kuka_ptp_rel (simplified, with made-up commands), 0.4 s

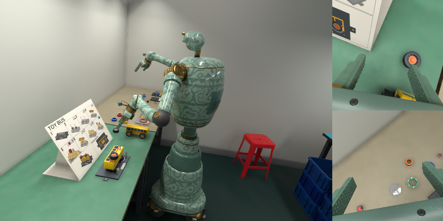R joints 84 13 -58 49 67 -80 -129, 749 -169 327, 64 3 -77, 4 -100 0, 110. L joints -31 43 12 133 42 -96 -87, 299 445 99, 39 35 -85, 66 -75 -1, 71. Torso joints 395. Base. Camera -653 1249 720, 54 -75 -37, -78 -62 12

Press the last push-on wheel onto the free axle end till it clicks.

R: PTP_REL {A1 -0.02, A2 0.13, A3 0.01, A4 0.35, A5 0.03, A6 -0.20, A7 0.22}
L: PTP_REL {A1 9.70, A2 -0.09, A3 -11.51, A4 -4.65, A5 -2.68, A6 3.26, A7 -6.00}
